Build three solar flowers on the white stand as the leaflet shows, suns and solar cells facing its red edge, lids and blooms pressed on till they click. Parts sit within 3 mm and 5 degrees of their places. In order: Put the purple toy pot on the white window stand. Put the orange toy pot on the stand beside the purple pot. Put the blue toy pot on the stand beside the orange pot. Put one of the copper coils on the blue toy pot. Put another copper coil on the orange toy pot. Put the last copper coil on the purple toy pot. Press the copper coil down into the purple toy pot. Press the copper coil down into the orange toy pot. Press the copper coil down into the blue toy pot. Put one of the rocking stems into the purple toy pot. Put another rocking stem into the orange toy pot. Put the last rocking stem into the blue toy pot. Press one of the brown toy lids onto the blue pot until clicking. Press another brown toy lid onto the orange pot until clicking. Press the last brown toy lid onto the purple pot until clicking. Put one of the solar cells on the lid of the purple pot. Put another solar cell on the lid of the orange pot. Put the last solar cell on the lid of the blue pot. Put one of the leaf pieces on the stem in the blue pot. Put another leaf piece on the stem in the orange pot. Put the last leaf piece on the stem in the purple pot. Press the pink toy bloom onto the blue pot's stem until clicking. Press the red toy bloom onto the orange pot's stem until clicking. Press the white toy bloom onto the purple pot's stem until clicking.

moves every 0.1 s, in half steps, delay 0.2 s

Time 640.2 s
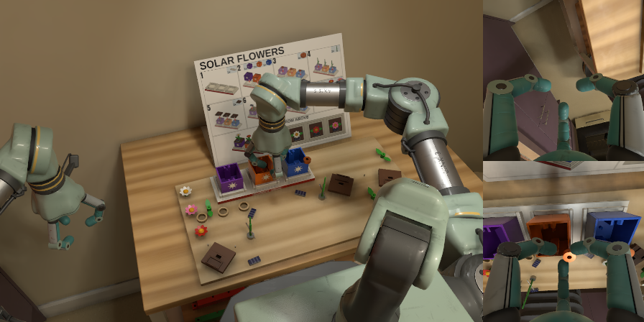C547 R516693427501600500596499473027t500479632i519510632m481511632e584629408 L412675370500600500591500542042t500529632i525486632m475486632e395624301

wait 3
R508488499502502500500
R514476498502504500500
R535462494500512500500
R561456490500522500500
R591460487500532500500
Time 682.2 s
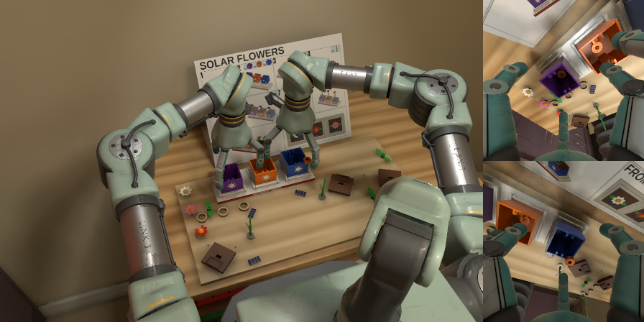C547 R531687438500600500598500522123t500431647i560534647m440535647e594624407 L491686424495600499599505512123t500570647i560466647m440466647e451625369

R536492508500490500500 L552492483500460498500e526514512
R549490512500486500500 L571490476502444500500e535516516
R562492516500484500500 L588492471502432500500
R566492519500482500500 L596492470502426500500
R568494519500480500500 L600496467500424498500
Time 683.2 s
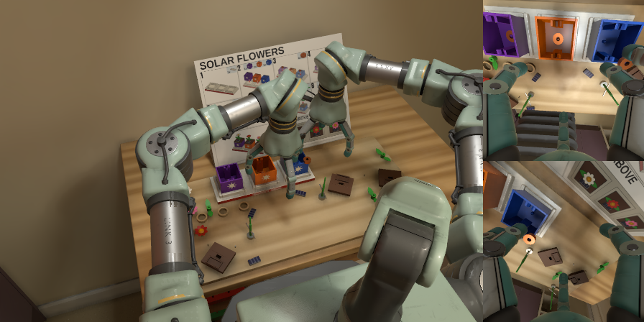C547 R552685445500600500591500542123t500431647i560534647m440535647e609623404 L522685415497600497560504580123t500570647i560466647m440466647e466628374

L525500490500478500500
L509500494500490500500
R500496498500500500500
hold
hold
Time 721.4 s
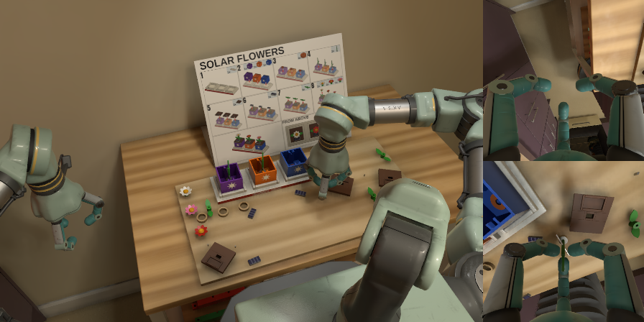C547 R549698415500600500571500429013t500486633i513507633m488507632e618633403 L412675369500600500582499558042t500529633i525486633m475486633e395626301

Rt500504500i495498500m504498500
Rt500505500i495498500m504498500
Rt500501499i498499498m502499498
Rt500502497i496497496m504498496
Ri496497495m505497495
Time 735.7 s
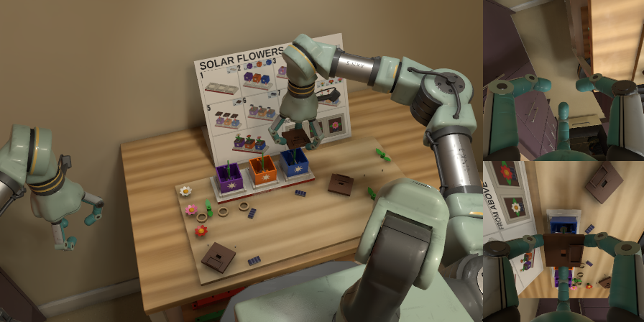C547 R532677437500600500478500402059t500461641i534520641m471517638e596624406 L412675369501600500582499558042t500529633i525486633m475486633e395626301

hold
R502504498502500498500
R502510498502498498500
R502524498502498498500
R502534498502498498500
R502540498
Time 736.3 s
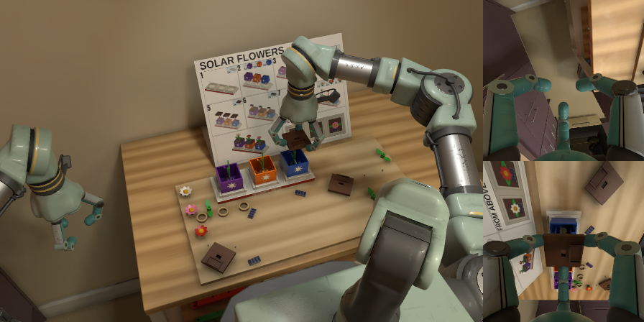C547 R532679437501600501479501402059t500461641i534520641m471517638e596624407 L412675369501600500582499558042t500529633i525486633m475486633e395626301

R504536497
R504526497
R504516497
hold
hold
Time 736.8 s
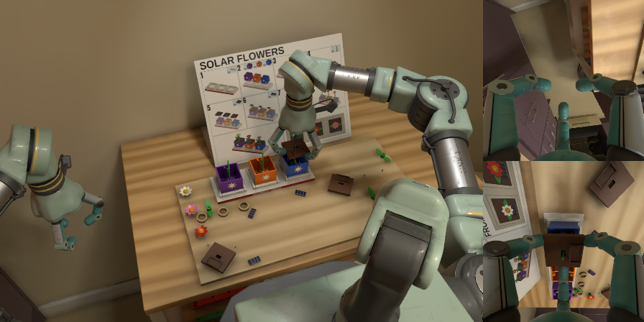C547 R532686437502600501479502402059t500461641i534520641m471517638e596629407 L412675369501600500582499558042t500529633i525486633m475486633e395626301

R502498500
Rt500514495i486490495m511493495
hold
hold
hold
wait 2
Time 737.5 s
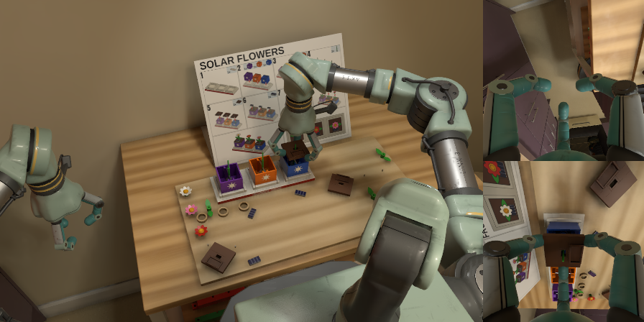C547 R532687437502600501479502402059t500461641i534520641m471517638e596629408 L412675369501600500582499558042t500529633i525486633m475486633e395626301

R502498498
R502500498
R502502498
R502506498
R502506498
R502506498
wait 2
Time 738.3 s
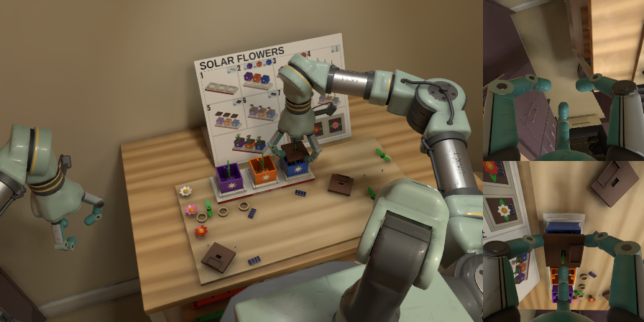C547 R532688437502600501479502402059t500461641i534520641m471517638e596630408 L412675369501600500582499558042t500529633i525486633m475486633e395626301

hold
R502502498
R502504500
R502508500
R504508499
R504510497
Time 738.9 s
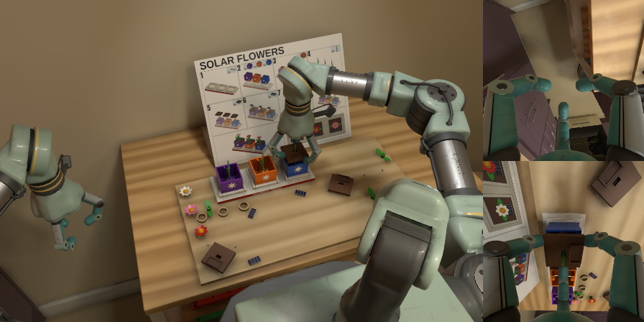C547 R532689437502600501479502402059t500461641i534520641m471517638e596630408 L412675369501600500582499558042t500529633i525486633m475486633e395626301

R504508497
R504506497
R502504498502500498500
hold
hold
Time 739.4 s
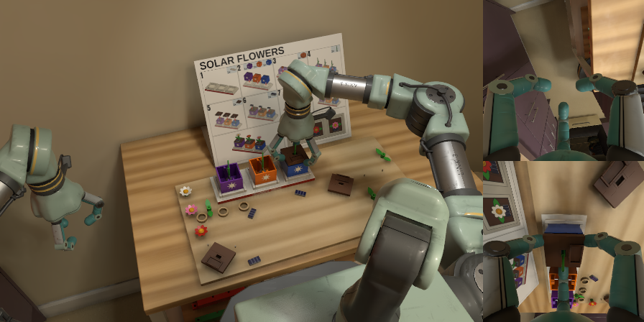C547 R532692437502600502479502402059t500461641i534520641m471517638e596632408 L412675369501600500582499558042t500529633i525486633m475486633e395626301

hold
R504496499t500517494i482487494m515492494
R506496499t500526489i472481487m524486487
Rt500530485i466478482m529483482
Rt500523490i473483488m522487488
Rt500508498i491494498m507496498
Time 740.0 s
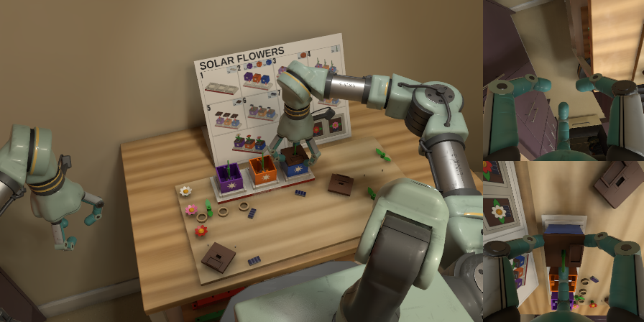C547 R532692437503600502480503402057t500462641i534520641m472516637e595632408 L412675369501600500582499558042t500529633i525486633m475486633e395626301

R506502499t500498502i504499502m492505505
Rt500496503i507498503m489506507
Rt500495505i507501505m490506508 L504496499
Rt500495505i506500504m493504507
Ri504500503
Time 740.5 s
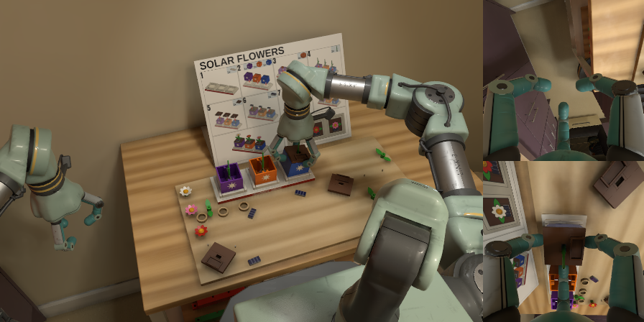C547 R532692437503600502480503402063t500458644i535523644m471517640e596632408 L412675369500600500582499558042t500529633i525486633m475486633e395626301

Ri501499501m496502504
Rm496502503
Rt500501499
Ri500499500m498501500
hold
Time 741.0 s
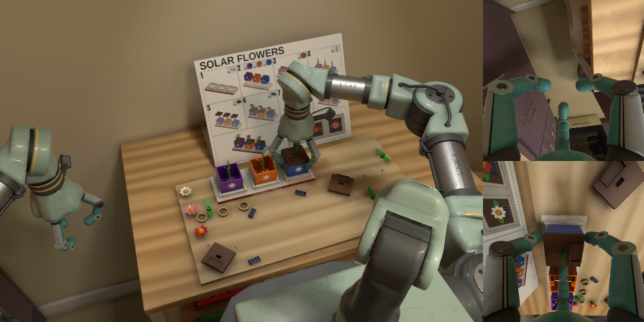C547 R532692437503600502480503402072t500455647i538523646m464521647e596632408 L412675369501600500582499558042t500529633i525486633m475486633e395626301

R502496500m499501500
R502488498
R502480498
R504474497
R504474497498502502500t500504495i496497495m503498495
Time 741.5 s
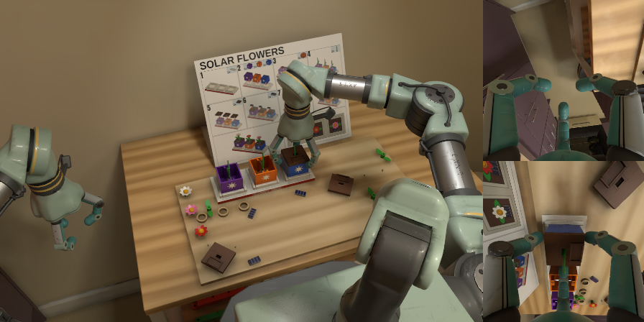C547 R532691437503600502479503402072t500456647i538522646m462522647e595632408 L412675369501600500582499558042t500529633i525486633m475486633e395626301

R504480499496516501500t500509491i489493486m510494485
R504488499494536501500t500511487m510494486
R504492499492562499500t500512490i491495491m509495491
R504494499489578498500i497499497m503498497
R502494500489570498500i495498500m504497500
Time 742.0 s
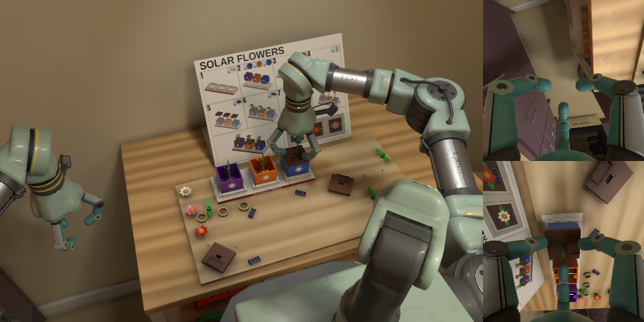C547 R532687437502600499467500406049t500467636i528516634m472516634e595629408 L412675369501600500582499558042t500529633i525486633m475486633e395626301

R502496500493550497500t500502500i496498500m504498500
R504496497496526499500t500497503i496498498m504498498
R504496497t500503499i488493493m513493493
Rt500502499i500499500m501500500
Ri502501502m498501502
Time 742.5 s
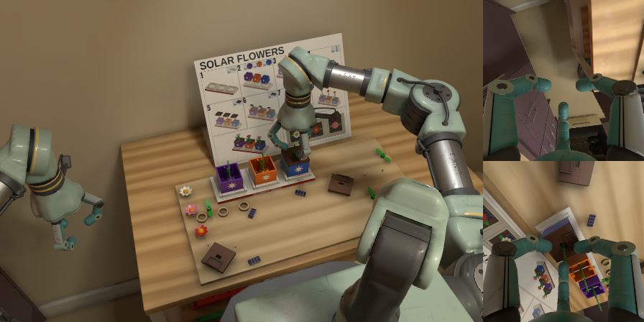C547 R532686437502600492432496427034t500472634i520512631m480512631e593631408 L412675369501600500582499558042t500529633i525486633m475486633e395626301

R502500500
R502502500
R504510499
R504516497
R504522497
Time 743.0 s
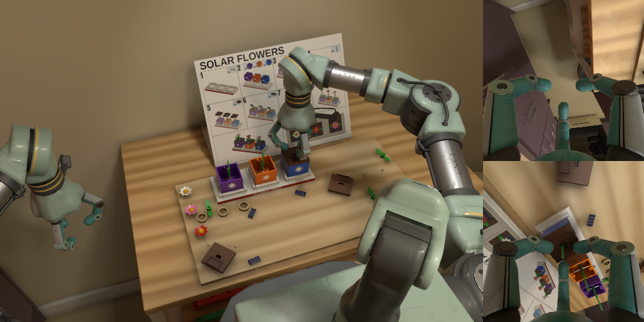C547 R532687437502600492432496426035t500474632i522513632m478513632e593631408 L412675369501600500582499558042t500529633i525486633m475486633e395626301

R502522498
R502522498
R504520497
R504524497
R504528499t500500501
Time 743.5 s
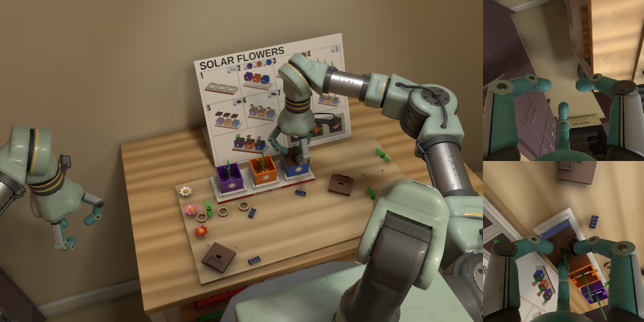C547 R532691437502600493432496426035t500474632i522513632m478513632e594634408 L412675369500600500582499558042t500529633i525486633m475486633e395626301

Ri500500502
R504528499i501501502
Rt500502500i498499500m503498499
R504526499t500503500i496498500m504497499
R504520497t500501501i498499501m502499500
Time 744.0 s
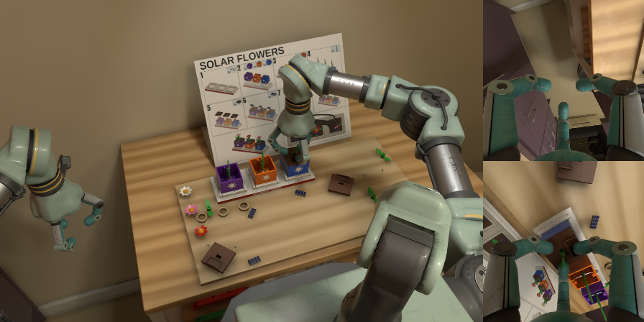C547 R532691437502600493432496427035t500475631i522513630m479513631e593634408 L412675369500600500582499558042t500529633i525486633m475486633e395626301

R504508497t500496502i504502503m496502502
R503498495t500492503i508504503m492504503
R503488495i509505503m491505503
R503480495t500491504i510505504m490505504
R503478495500500500500t500494503i508504503m492504503
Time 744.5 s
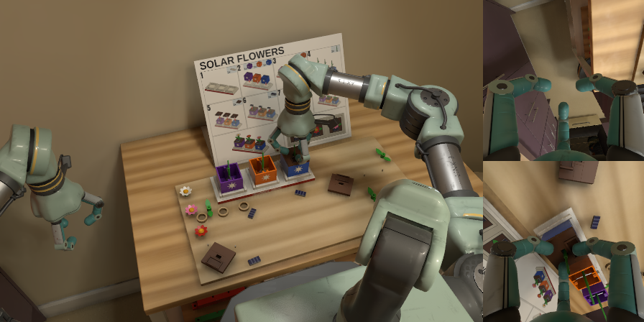C547 R532691438502600493432496426035t500473630i521512630m478513630e593634408 L412675369501600500582499558042t500529633i525486633m475486633e395626301

R503480495t500499501i502501501m498501501
Ri499500500m501499500
Rt500502499m502499499
hold
hold
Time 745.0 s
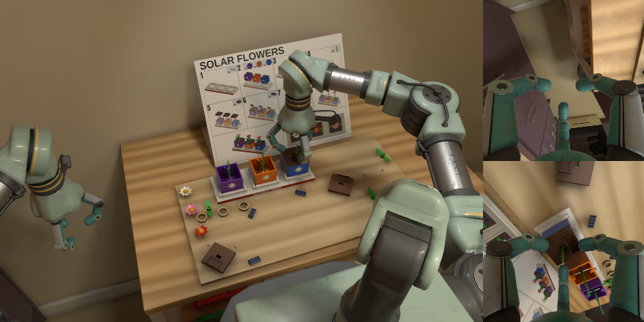C547 R532688437502600493432496426049t500468633i528517633m472516633e594632408 L412675369500600500582499558042t500529633i525486633m475486633e395626301

hold
hold
hold
hold
hold
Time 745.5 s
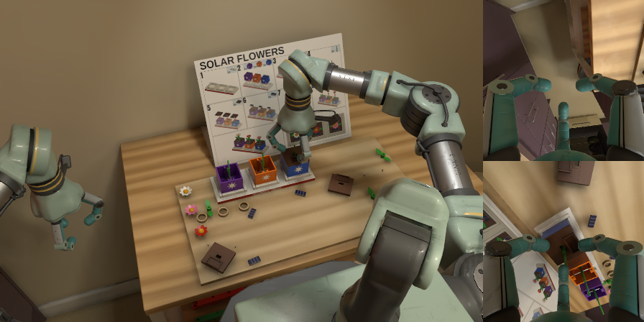C547 R532688437502600493432496426048t500468633i528516633m472516633e593632408 L412675369501600500582499558042t500529633i525486633m475486633e395626301

hold
hold
hold
hold
hold
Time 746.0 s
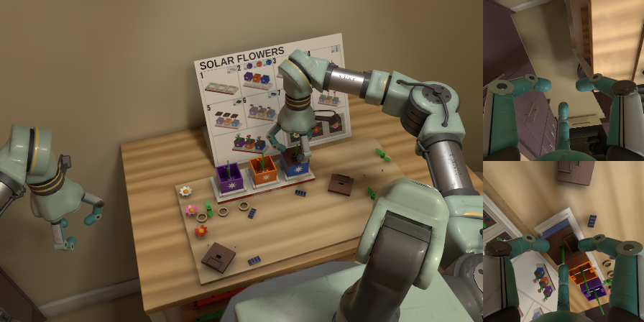C547 R532688437502600493432496426048t500468633i528516633m472516633e593632408 L412675369501600500582499558042t500529633i525486633m475486633e395626301

hold
hold
hold
hold
hold
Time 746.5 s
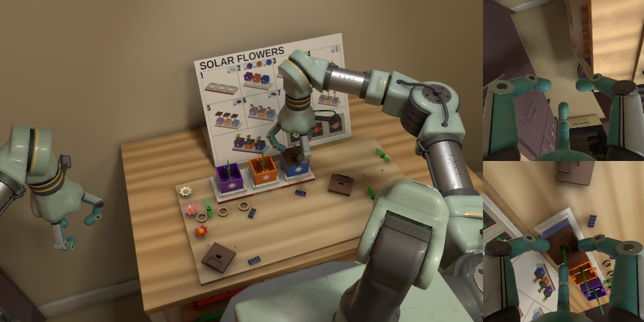C547 R532688437502600493432496426048t500468633i528516633m472516633e593632408 L412675369501600500582499558042t500529633i525486633m475486633e395626301

hold
hold
hold
hold
hold
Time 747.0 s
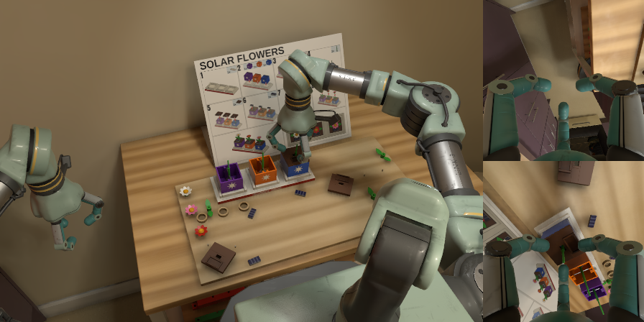C547 R532688437502600493432496426048t500468633i528516633m472516633e593632408 L412675369501600500582499558042t500529633i525486633m475486633e395626301

hold
hold
hold
hold
hold
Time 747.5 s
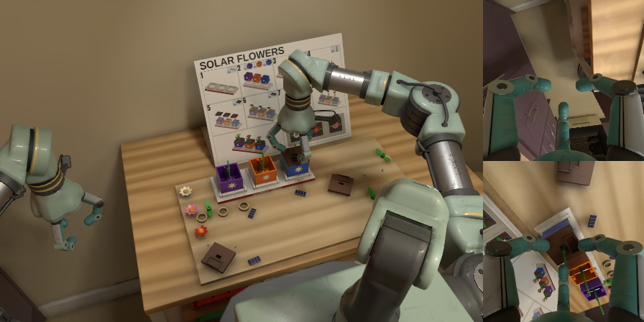C547 R532688437502600493432496426048t500468633i528516633m472516633e593632408 L412675369501600500582499558042t500529633i525486633m475486633e395626301

hold
hold
hold
hold
hold
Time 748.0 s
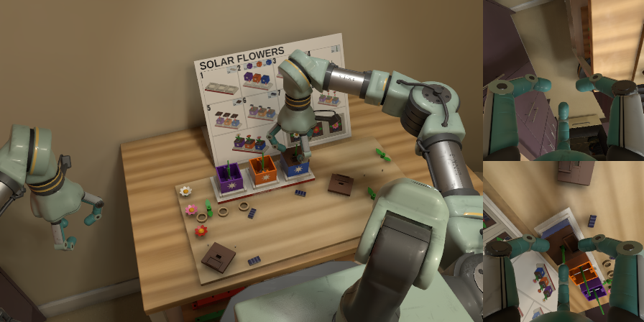C547 R532688437502600493432496426048t500468633i528516633m472516633e593632408 L412675369501600500582499558042t500529633i525486633m475486633e395626301

hold
hold
hold
R504496499
R506488497500492500500
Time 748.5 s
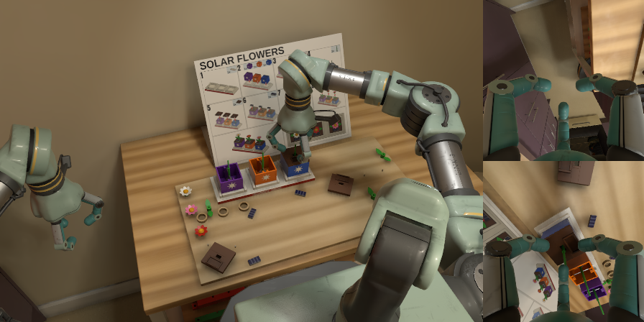C547 R532688437502600493432496426048t500468633i528516633m472516633e593632408 L412675369501600500582499558042t500529633i525486633m475486633e395626301

R510476496500482502500t500498503i504502506m496502506
R517462491501458504500t500494509i510506513m489506513
R526456487501434506500t500486513i512507512m489506512
R534462484499412506500m491505508
R538472483499400506500t500492505
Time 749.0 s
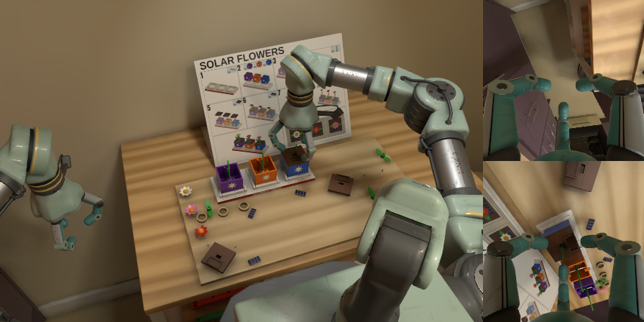C547 R534684437502600493444496417062t500464639i535520642m465520642e595629408 L412675369501600500582499558042t500529633i525486633m475486633e395626301

R539484481499394506500
R539490481501390508500
R539494481501390508500t500498500
R540498483501390506500t500499500
R539502481501390506500
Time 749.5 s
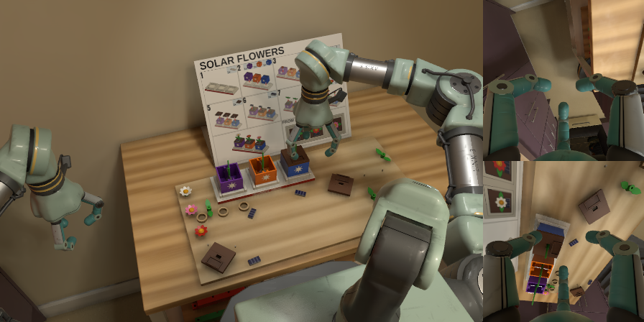C547 R542680433502600496526495403079t500453646i541524646m459524647e605623405 L412675369501600500582499558042t500529633i525486633m475486633e395626301

R539506481501390504500
R539506481501390504500
R541508481501390504500
R539512481501390504500
R541518481501390504500
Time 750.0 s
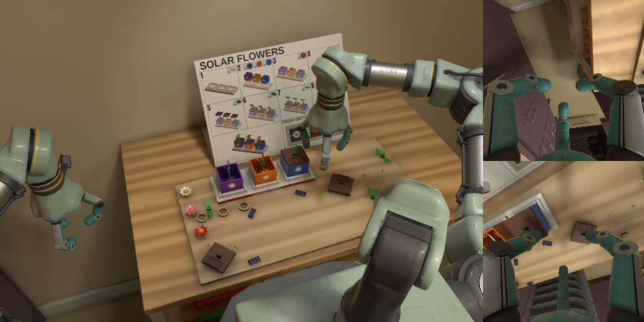C547 R550681429501600498589498454079t500453646i541524646m459524647e614620402 L412675369501600500582499558042t500529633i525486633m475486633e395626301

R539522481501390504500
R539528481500392502500
R538538483500396502500
R534546484502406502500
R526546487502426502500
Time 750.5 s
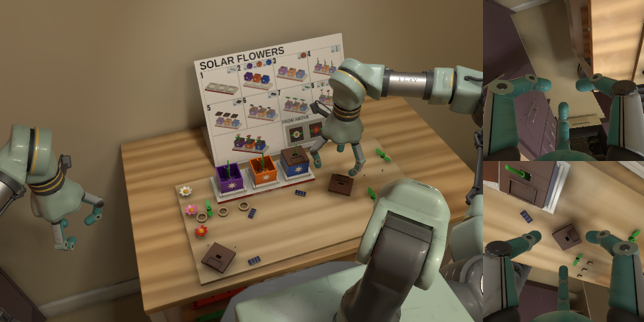C547 R558686426500600499597500526079t500453646i541524646m459524647e622621399 L412675369500600500582499558042t500529633i525486633m475486633e395626301

R519538491502450500500
R511522494500474500500
hold
hold
R502498498500500500500
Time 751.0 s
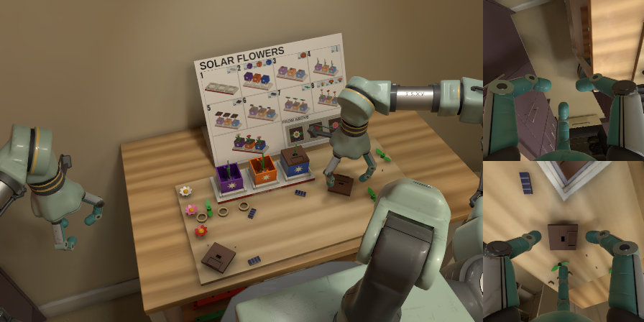C547 R562694424500600500576500565079t500453646i541524646m459524647e627625398 L412675369500600500582499558042t500529633i525486633m475486633e395626301

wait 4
R500498498
hold
hold
R500498498
hold
hold
hold
R502512498
R502528498
R502548498
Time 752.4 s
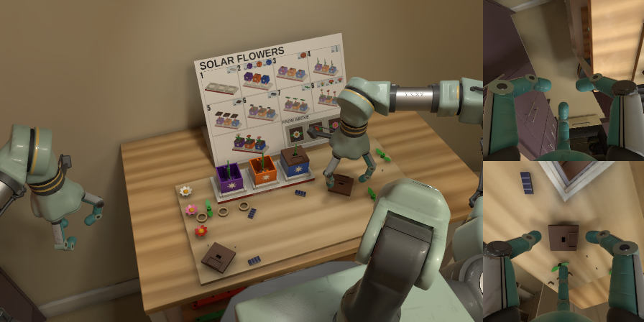C547 R562695424500600500576500565079t500453646i541524646m459524647e627625398 L412675369500600500582499558042t500529633i525486633m475486633e395626301

R500554500
R500546500500502500500
R500528500
R502512498
hold
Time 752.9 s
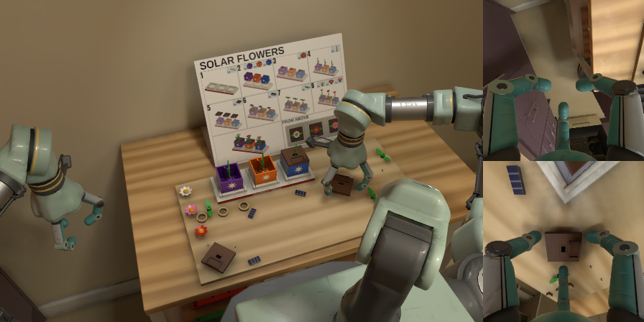C547 R562704424500600500576500565079t500453646i541524646m459524647e626630399 L412675369500600500582499558042t500529633i525486633m475486633e395626301

Ri501500501
Rt500504499i497498500m504498500
Rt500505498i496497499m504497499
Rt500505498
Rt500506494i495497497m504497498
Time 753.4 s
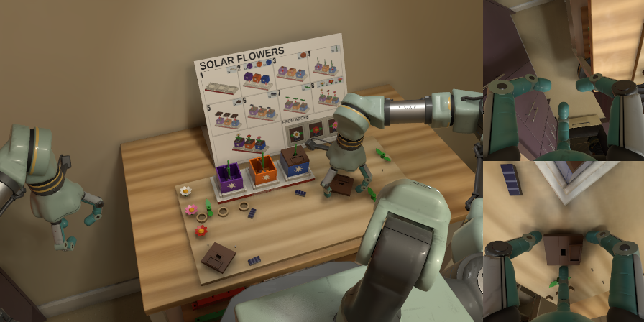C547 R562705424501600500577499564076t500456646i540523646m459524646e626631399 L412675369500600500582499558042t500529633i525486633m475486633e395626301

Rt500505494i494497494m506496494
Rt500505494i495497494m506497494
Rt500499502i500499501m505497494
R502496498500500502500t500502501i496497500m502499500
Rt500507500i489493499m507496501
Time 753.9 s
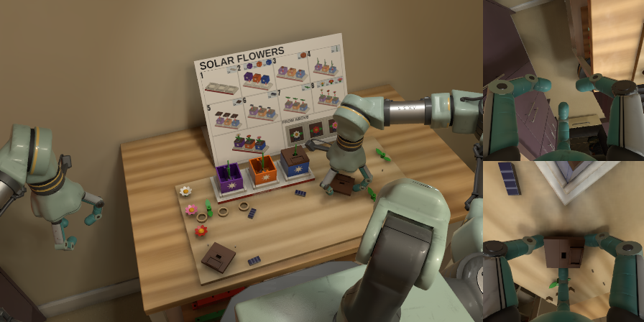C547 R562706424501600500576500564065t500460640i536522641m466519640e626631399 L412675369500600500582500558042t500529633i525486633m475486633e395626301

Rt500513496i483490494m511494499
Rt500514496i483489494m514492497
hold
hold
R500484498500502500500
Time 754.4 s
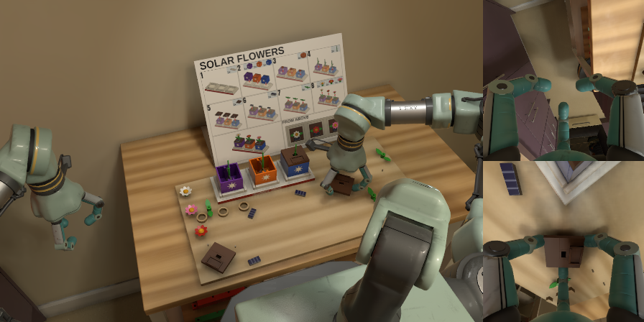C547 R562705424500600500576500564061t500461641i534521642m468518641e626631399 L412675369500600500582499558042t500529633i525486633m475486633e395626301

R496468499500506500500
R484440501500522500500
R472420503500542500500i485488495
R454410504500568500500
R440412506500586500500
R430424506500600500500
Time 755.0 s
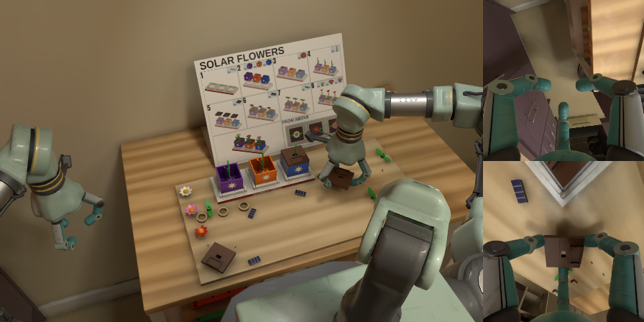C547 R559698424500600500583500555061t500462641i534521642m468518641e625627399 L412675369500600500582500558042t500529633i525486633m475486633e395626301

R426432506500606498500
R426444506500608498500
R424450507502608500500m511494497
R426458506502608500500
R426462506502608500500i486487495
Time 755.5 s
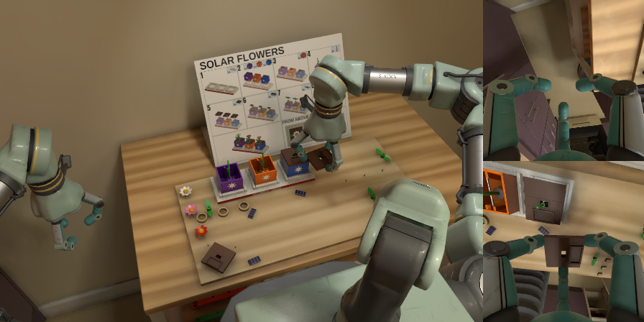C547 R543680427500600499598499478061t500461641i534521642m468518641e608619403 L412675369500600500582500558042t500529633i525486633m475486633e395626301

R428468506500608500500
R426472506502608500500
R426480508502608500500
R428486508502606500500
R432500507502602502500
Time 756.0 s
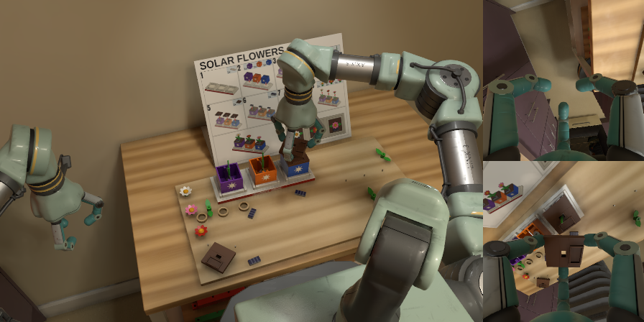C547 R526673429501600500551500414061t500461641i535520642m469518642e591618405 L412675369500600500582499558042t500529633i525486633m475486633e395626301

R438512504502594502500
R452524504502572502500e444536505
R470524501500550500500
R486516500500526500500
Rt500514495m510493497
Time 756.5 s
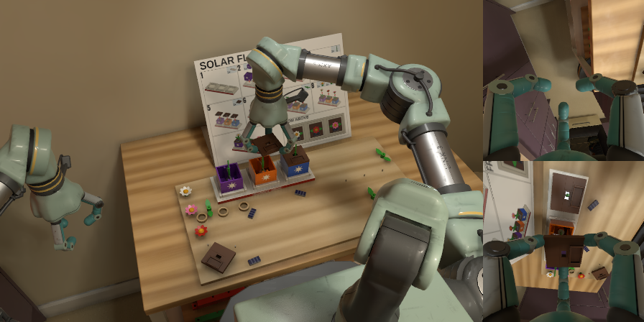C547 R512675431501600501485501401061t500461641i535520642m469518642e578623406 L412675369501600500582499558042t500529633i525486633m475486633e395625301

hold
hold
hold
hold
hold
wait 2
